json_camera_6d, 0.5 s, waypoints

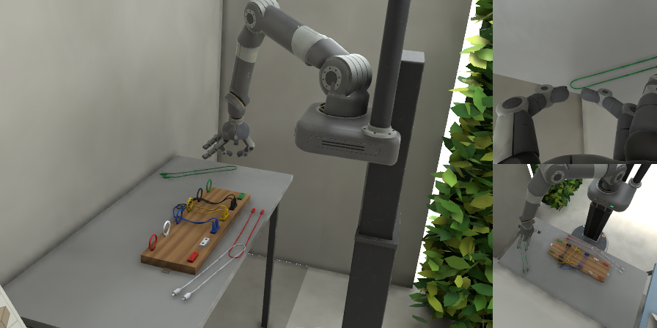R -49 -37 2158, -5 77 64, -100 -5 -1, 18, tips 0 -22 158, 30 122 159, 0 19 160, -30 125 156. Base. Camera 851, 6 -93 -37
{"arm": {"position": [-0.049, -0.037, 2.158], "rotation": [-0.023, 0.640, -0.768, -0.999, -0.051, -0.012], "gripper": 0.018, "thumb": [0.000, -0.022, 0.158], "index": [0.030, 0.122, 0.159], "middle": [0.000, 0.019, 0.160], "ring": [-0.030, 0.125, 0.156]}, "base": [0.000, 0.000, 0.000]}

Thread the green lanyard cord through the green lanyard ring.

{"arm": {"position": [-0.046, -0.014, 2.250], "rotation": [-0.281, 0.339, -0.898, -0.958, -0.153, 0.242], "gripper": 0.018, "thumb": [0.000, -0.021, 0.158], "index": [0.030, 0.125, 0.156], "middle": [0.000, 0.020, 0.160], "ring": [-0.030, 0.125, 0.156]}, "base": [0.000, 0.000, 0.000]}
